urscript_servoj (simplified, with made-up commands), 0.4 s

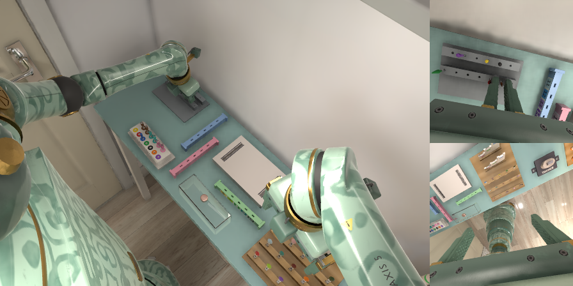R joints 113 31 -103 111 -105 98 -133, 398 -107 368, 0 0 -100, 0 -100 0, 110. L joints 22 36 -12 72 62 -90 39, 477 451 45, 20 4 -98, 24 -97 1, 12. Torso joints 440. Base. Camera 211 -182 932, 25 43 -87, 88 -48 1
right: servoj([1.9761, 0.5447, -1.8045, 1.9438, -1.8247, 1.7085, -2.3193])
right: rq_move(0)
left: servoj([0.3796, 0.6285, -0.2163, 1.2566, 1.0835, -1.5653, 0.6894])
left: rq_move(227)
set_torso([0.440])
set_base([0.000, 0.000, 0.0000])

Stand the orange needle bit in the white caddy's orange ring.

left: servoj([0.3773, 0.6286, -0.2153, 1.2601, 1.0827, -1.5678, 0.6979])
left: rq_move(244)
set_base([0.000, 0.000, 0.0001])
